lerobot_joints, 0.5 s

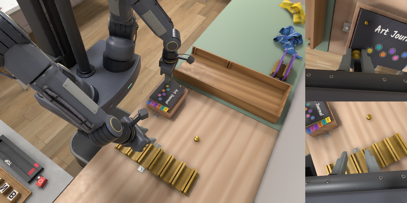R joints 2 18 -10 120 36 37 71, 423 -163 155, 24 56 -79, 92 -39 0, 38. L joints -65 46 -69 131 40 37 158, 325 168 87, 0 0 -100, 16 -99 0, 20. Torso joints 494. Base. Camera 626 -473 849, -31 51 -80, 85 52 0
{"right_j1.pos": 2.5, "right_j2.pos": 17.8, "right_j3.pos": -9.6, "right_j4.pos": 119.8, "right_j5.pos": 35.8, "right_j6.pos": 36.8, "right_j7.pos": 71.1, "right_grip.pos": 35, "left_j1.pos": -64.9, "left_j2.pos": 45.9, "left_j3.pos": -69.2, "left_j4.pos": 131.3, "left_j5.pos": 39.7, "left_j6.pos": 36.6, "left_j7.pos": 158.2, "left_grip.pos": 18, "t1.pos": 494.3, "forward.pos": 0.0, "left.pos": 0.0, "turn_left.pos": 0.0}

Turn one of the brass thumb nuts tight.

{"right_j1.pos": 2.5, "right_j2.pos": 17.8, "right_j3.pos": -9.6, "right_j4.pos": 119.8, "right_j5.pos": 35.8, "right_j6.pos": 36.8, "right_j7.pos": 71.1, "right_grip.pos": 35, "left_j1.pos": -58.5, "left_j2.pos": 37.7, "left_j3.pos": -59.1, "left_j4.pos": 131.0, "left_j5.pos": 22.9, "left_j6.pos": 31.5, "left_j7.pos": 123.8, "left_grip.pos": 0, "t1.pos": 494.2, "forward.pos": 0.1, "left.pos": 0.0, "turn_left.pos": 0.0}
